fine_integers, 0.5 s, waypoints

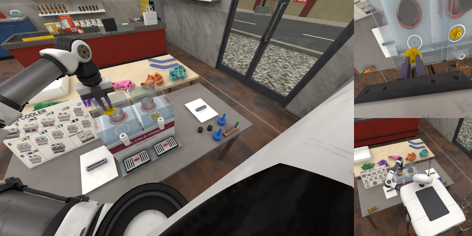R 719 29 392, 1 1 -100, 2 -100 -1, 14. Base. Camera 238 -40 742, 58 -34 -74, -51 -86 0
71884,2911,39220,-31314,-337,-104,1409,0,0,0

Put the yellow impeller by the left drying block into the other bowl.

72197,2291,28342,-31310,-151,-83,0,7,5,1
